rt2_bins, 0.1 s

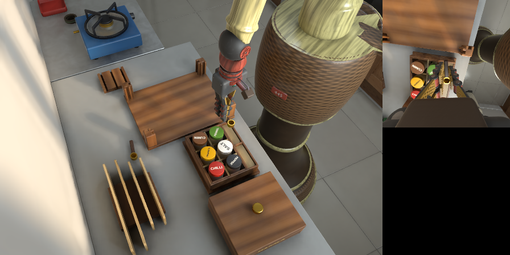R 407 -75 118, 0 -1 -100, -98 19 -1, 11. Base. Camera 935 281 917, -42 -40 -82, -69 72 0

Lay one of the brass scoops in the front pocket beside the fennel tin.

0 127 137 124 129 128 115 255 128 128 128
